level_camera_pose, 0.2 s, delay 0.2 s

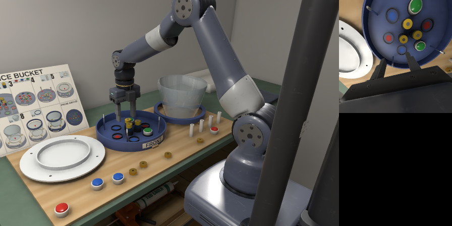R -151 454 927, 0 100 0, 72 0 69, 55. Base. Camera 583, 2 42 91, 100 -4 0
R462613482500600500572500569055 B500500500

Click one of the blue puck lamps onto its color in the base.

R463613456500600499573501568055
